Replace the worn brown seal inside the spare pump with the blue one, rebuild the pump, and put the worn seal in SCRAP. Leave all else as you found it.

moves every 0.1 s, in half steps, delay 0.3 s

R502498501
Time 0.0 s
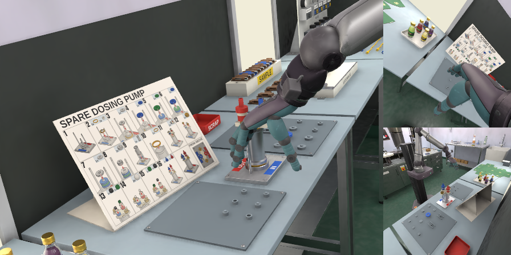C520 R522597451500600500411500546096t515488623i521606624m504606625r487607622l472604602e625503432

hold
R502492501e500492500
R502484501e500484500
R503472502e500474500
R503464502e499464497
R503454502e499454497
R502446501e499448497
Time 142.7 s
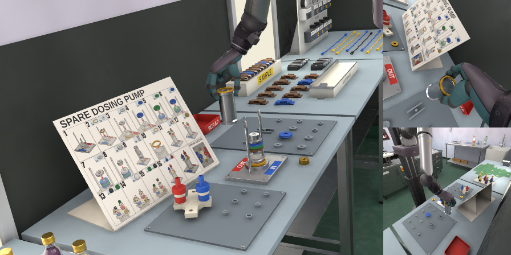C520 R515606606501600499400501491043t515518624i524575625m505576625r490542556l478542551e556487558

R502546505
R502534501
R500526500
R501524498
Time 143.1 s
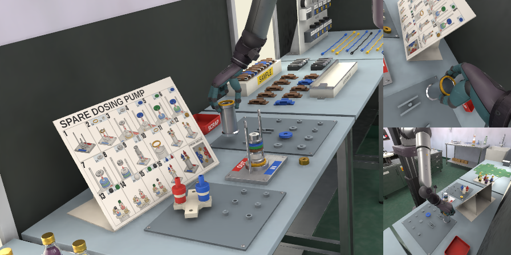C520 R515617612500600499400500491043t515518624i524575625m505576625r490542556l478542551e558499561

R501516498
hold
R501502498
hold
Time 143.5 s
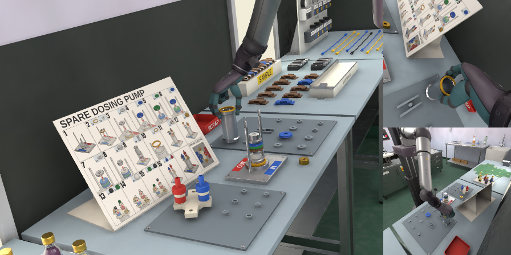C520 R515622612500600500400500491043t515518624i524575625m505576625r490542556l478542551e559504562

hold
hold
R503500499t501514498i498492499m501492498
Rt501500500i500499500m500499500
Rt500498500i500502500m500502500
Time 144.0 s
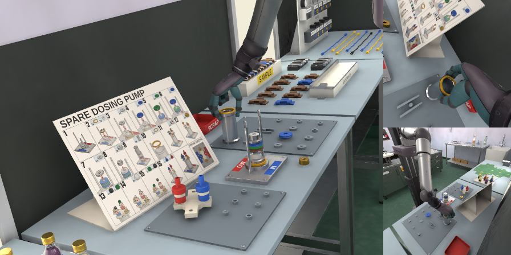C520 R515623612500600500400500491043t515518624i524575625m505576625r490542556l478542551e559505562

Rt500497500i500504500m499504500
Rt500491500i500511500m500511500r500499502l500499501
R501498498t500488500i500512500m500511500r500497503l500499503
Rt500492500i500508500m501507500r500499506l500499503
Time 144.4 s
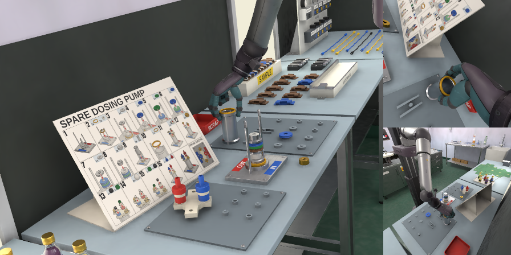C520 R515623612500600500400500491049t515514624i524578625m506578625r490542556l478542551e560506562

Rt500498500r500499504l501499505
Rr500500503l500500503
Rr500500502l500500503
Rr500500502
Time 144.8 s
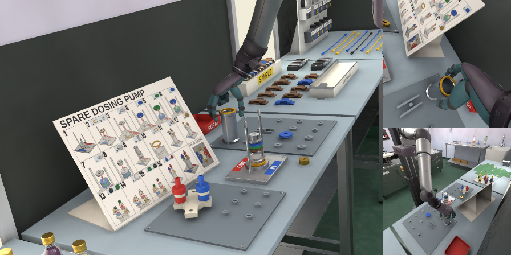C520 R515623612500600500400500491069t515504624i524589626m506588625r490540561l478540555e559505562

Rr500500502
Rr500500502l501500501
R501496498r500500502
R501488498
R501474498l500499501
R503458499
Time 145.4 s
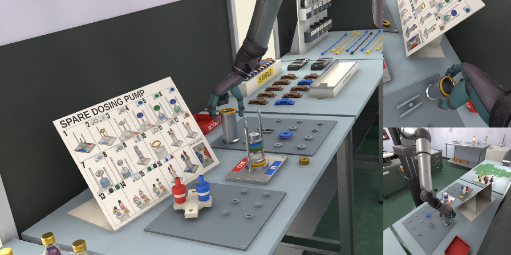C520 R515623612500600500400500491068t515505624i524589626m506588625r490540565l479540558e559505562

R503440499
R508428490
R515420476
R525418454502508501500
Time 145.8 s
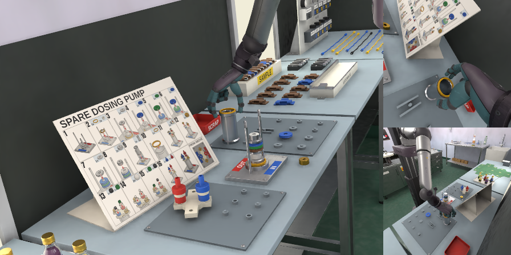C520 R515618612500600500400500492068t515505624i524589626m506588625r490540566l478539559e559500562

R534418425504518500500
R531428401509532500500
R526448386514544499500
R520468379515554497500
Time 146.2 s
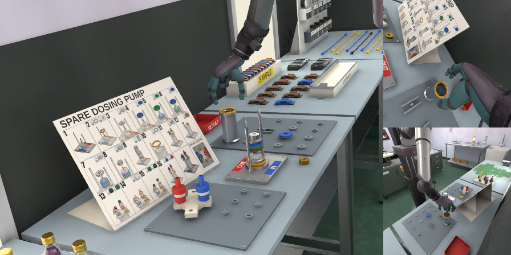C520 R518605606499600501400499495068t515505624i524589626m506588625r490540566l478539559e557484557

R517486377515560492500e445442372
R512494381516564491500e425474334
R509498384517568489500e415500292
R506500385519572490500
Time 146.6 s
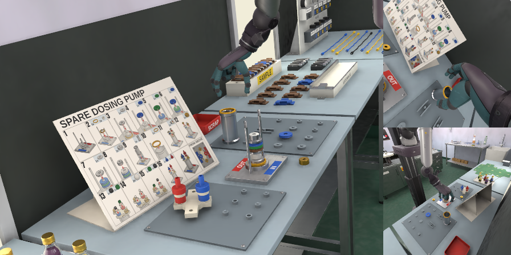C520 R520598591500600508402498518068t515505624i524589626m506588625r490540566l478539559e555470548

R504500384520574488500
R502500383519574485500
R502508387516564488500
R504524400512552491500
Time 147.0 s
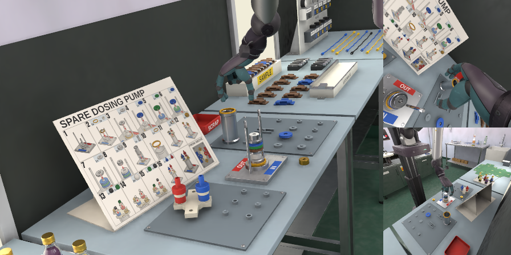C520 R522598570512598516418501557068t515505624i524589626m506588625r490540566l478539559e540469508

R508536422509536496500
R512542449
R511534472503508499500
hold
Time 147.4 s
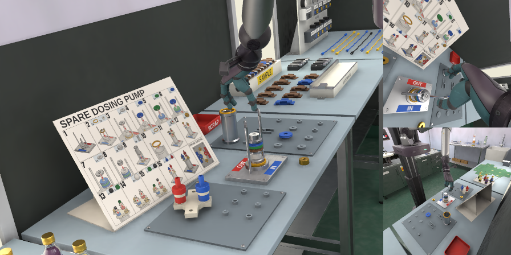C520 R523600555523596517438501578068t515505624i524589626m506588625r490540566l478539559e540478478

R505508496
hold
hold
hold
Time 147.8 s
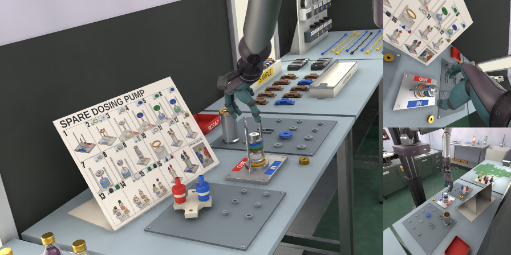C520 R524605550525595518443500582068t515505624i524589626m506588625r490540566l478539559e542488465

hold
Rt500497500i498503500m499492498
Rt500492500i495509500m499477488
Rt500486499i493514499m499460467
Rt500486499i493513498m500468459
Rm501482465
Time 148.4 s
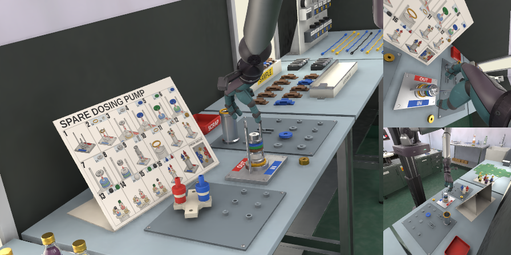C520 R524606550525595518442500582068t515502625i522593626m506577621r490540566l478539559e542488465

Ri498502499m501495482
hold
Rm500500498
R504500502t500510501i500492501m500500499
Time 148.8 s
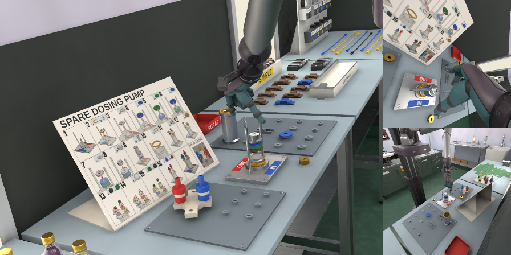C520 R524606550525595518442500582071t515488623i515605624m506544577r490540566l478539559e542488465

R504506502t500516501i500488501
R505512503t500515501i500489500
R507520504t500513500i500494499
R509524505t500514500i500492499
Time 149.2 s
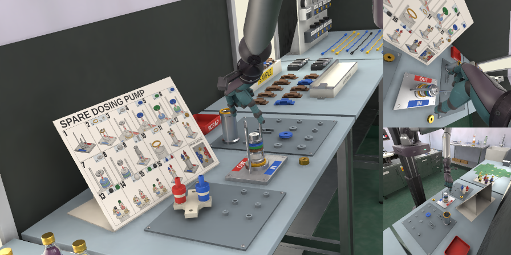C520 R524606550525595518442500582057t515498624i515595627m506544575r490540566l478539559e542488465

R511528506t500514500i500489500
R511528506t500511500i500489500
R511528506t501502500i500488500
R511528506t501501500i500495500
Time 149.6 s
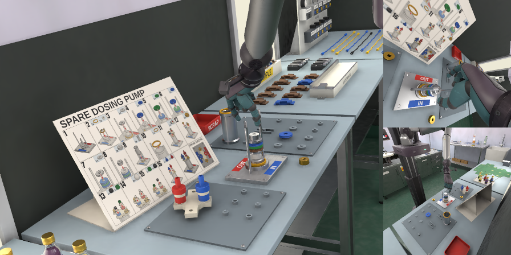C520 R525610551525595518442500582033t515515624i515583625m506543575r490540566l478539559e542492465

R509526505t500501500i500495500
R507524504t500503500
R507520504i500495499m500500499
R507514504t500501500i500499500m500500499
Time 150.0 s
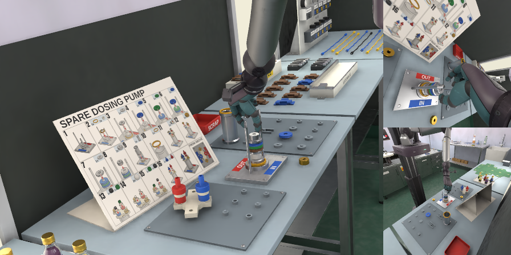C520 R526614551525595518442500582025t515519624i515574626m506543575r490540566l478539559e541495466

R507510504t500501500m500501500
R505508503m500500501
R505508503
R504508502
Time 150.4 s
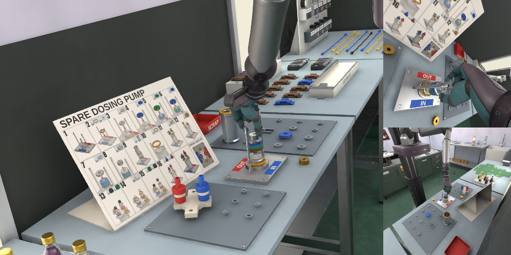C520 R527617552525595518442500582021t515521624i515572626m506543574r490540566l478539559e541499467

R504508502
R504506502
R505506503
R505506503t500505500i500494500
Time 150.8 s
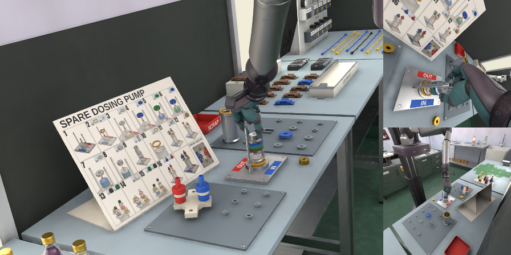C520 R527619552525595518442500582021t515522624i515572626m506543575r490540566l478539559e540500467

R505506503
R504506500t500505500i500494500
Rt499500500i500498500
Rt500505499i500493498m500500499
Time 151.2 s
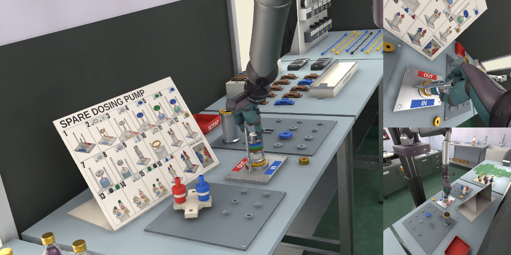C520 R528620552525595518442500582017t515524624i515569626m506543575r490540566l478539559e540501467

Rt500510497i501488496m500500497r500500497l501500497
Rt501514496i502485495
Ri502486496m500500497r500500497
Ri502486496m500500497r500500497l501500498
Rm500500497l501500498
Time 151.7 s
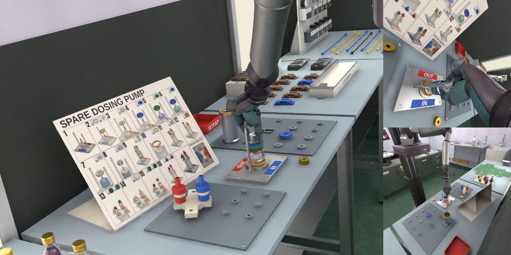C520 R528620552525595518442500582012t515528624i515565625m506543573r490540564l479539558e540502467

R504498502m500500497r500500497l500500498
R504498502500496500500m500500497r500500497l500500498
R506498501499488502500
R508498502498458504500m500500497r500501498l500501498
R510498503495424504500
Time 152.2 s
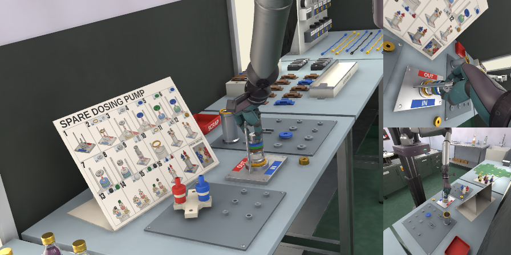C520 R528620552525595518442500582011t515528624i515565625m506544568r490539560l479539554e540502467

R509496505489394508500t499512497m500500497
R507496504481378510500t497513497m500501498r499501499l500501499
R507496504469372511500
R507498504462370507500e490538643
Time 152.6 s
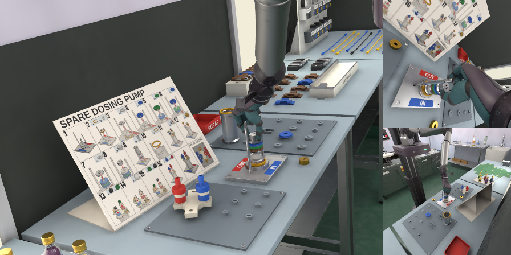C520 R528620553519596523423500564011t518528624i515564625m506544565r490540558l479540552e536497479

R509498505461370501500t496515496i502490497r500501499l500501499e499556614
R510498503462370495500e506570590
R510498503470394493500
R510498503479426493500t497514496i501492498r500501500
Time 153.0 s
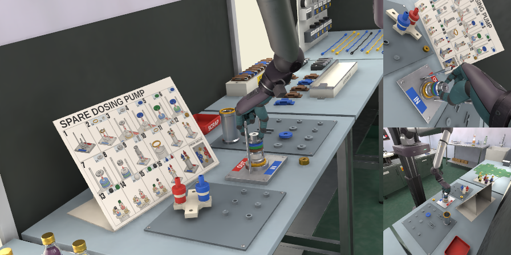C520 R527620553501599515400501500013t518525625i516562624m506544563r490541557l478541551e534500503

R509498500490468497500t499506499i500496499
R507498499500504500500t502498501i500499500r500499500
R505500496509546505500t502495500i500500499r500499500
R503500495519582508500t502495500i501501499e494458453
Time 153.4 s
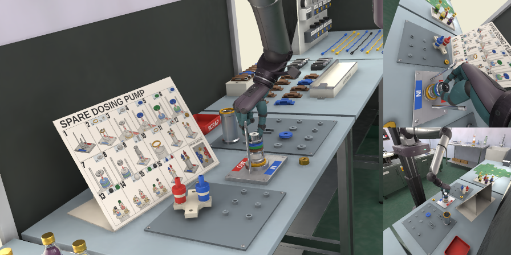C520 R528620553500600501413500450013t515526624i516563625m506545563r490542556l478542551e535506510

R500500496528610506500
R500498496535622503500t500499500i500502500m500500501r500500501l500500501e498452387
R500498496534628496500t499501500i499503501m500499505r500499504l501498503e506462360
R502498496532630492500t498504500i499502501m500499511r500499509l501497507
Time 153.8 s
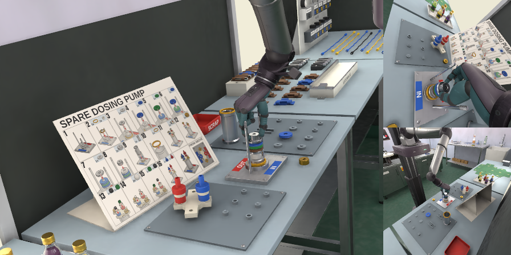C520 R528620552498600504407500464017t517523624i516565624m506545563r490541556l478542551e534504509

R502500496524630490500t498502500i499498501r500499508l501498508
R502500496516628491500t500503500i500499500
R500500491508600493500t501507499i501495499m500501500r500500501l500500501
R500500491504564497500t501512497i501492497m500500497r500500497l500500497
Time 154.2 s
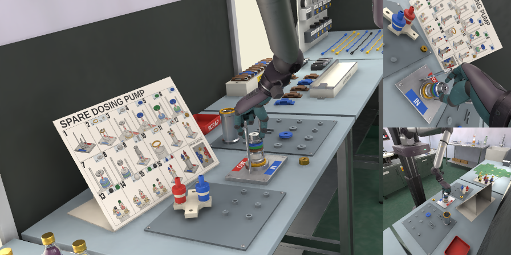C520 R527620554510597523408500540019t515522625i515568625m506543571r490540563l479539556e535497484

R499500493500526500500t501514496i501489496l501500497
R501498498500500500500i501489497m500500497r500500497l501501497
R504498502499462502500t502511498i502486497m500500497r500500497l501501498
R506496501496424503500t502510498i502487497m500500497l500500498
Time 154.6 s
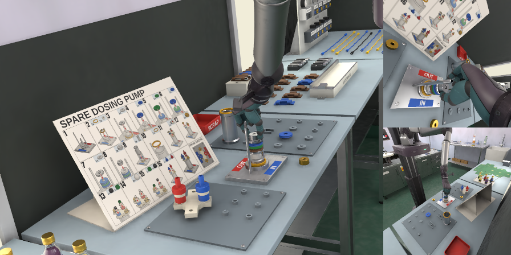C520 R528620553524595519438500579013t515526624i516565625m507544572r490540565l479539558e539500470

R506496501489394508500t501507499i501491498m500500497r500500497l500500498e467470635
R506498501480378512500t500509498m500500497l500500498
R505498498469372511500t499511497i502491497m500500497r500501497l500501498e482508663
R505498498461370508500t499514496i502490497m500500497l500501498
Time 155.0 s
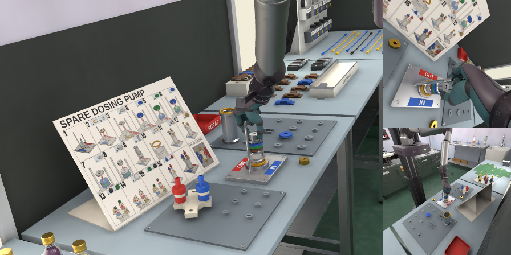C520 R528620553519595523423500564012t516527624i515564625m507544568r490540560l479540555e536497480

R505498498459370500500e501536640
R507496499460370494500t500515496i501491497m500501498r499501499l500501499e507550609
R509496500470392493500
R512496500479424493500r500502499
